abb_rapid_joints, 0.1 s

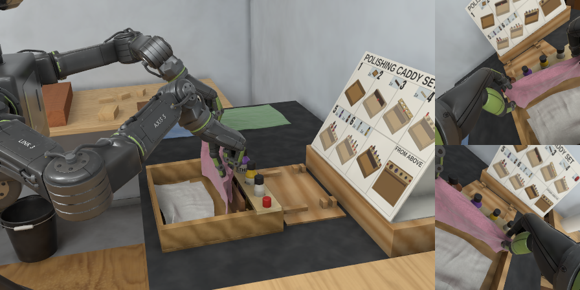R joints 79 55 -71 110 60 -76 53, 527 -219 139, -1 6 -100, 100 4 -1, 0, tips 15 38 125, 17 52 126, 6 45 63, -10 43 56, -22 42 51. L joints 97 16 -85 98 -119 88 -97, 513 -24 185, 0 -5 -100, -100 -2 0, 30, tips 15 -24 124, 24 -69 126, 7 -69 125, -10 -40 66, -21 -39 59. Torso joints 371. Base. Camera 332 -1124 591, 18 91 -39, 98 -21 -5
T_ROB_R: MoveAbsJ [78.6,54.7,-70.5,109.9,60.3,-76.3,53.4], vmax, fine, tool0;
T_ROB_R: g_MoveTo 0.0;
T_ROB_R: Set_thumb [14.6,38.0,125.1];
T_ROB_R: Set_index [16.5,51.9,125.7];
T_ROB_R: Set_middle [6.2,44.9,62.8];
T_ROB_R: Set_ring [-10.2,42.9,56.1];
T_ROB_R: Set_little [-21.9,41.8,51.1];
T_ROB_L: MoveAbsJ [97.0,15.9,-85.1,97.7,-118.9,88.3,-96.7], vmax, fine, tool0;
T_ROB_L: g_MoveTo 29.7;
T_ROB_L: Set_thumb [15.0,-24.1,124.4];
T_ROB_L: Set_index [23.6,-68.6,125.5];
T_ROB_L: Set_middle [6.7,-69.0,125.3];
T_ROB_L: Set_ring [-9.6,-40.0,65.8];
T_ROB_L: Set_little [-21.4,-38.8,59.5];
Set_torso [370.5];
Set_base [0.0,0.0,0.0];

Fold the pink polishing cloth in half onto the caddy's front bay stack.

T_ROB_R: MoveAbsJ [78.2,54.3,-70.7,109.6,59.6,-75.9,53.6], vmax, fine, tool0;
T_ROB_R: Set_thumb [15.7,51.3,120.7];
T_ROB_R: Set_index [18.7,39.2,120.9];
T_ROB_R: Set_middle [6.3,45.0,62.6];
T_ROB_R: Set_ring [-10.7,42.4,55.7];
T_ROB_R: Set_little [-21.5,41.8,51.1];
T_ROB_L: MoveAbsJ [96.4,16.1,-85.6,98.1,-119.6,87.9,-96.2], vmax, fine, tool0;
T_ROB_L: Set_thumb [14.7,-24.5,124.3];
T_ROB_L: Set_index [23.6,-69.6,124.5];
T_ROB_L: Set_middle [5.7,-70.0,125.3];
T_ROB_L: Set_ring [-9.6,-39.9,65.8];
T_ROB_L: Set_little [-21.0,-39.2,59.1];
Set_base [0.0,0.1,0.0];
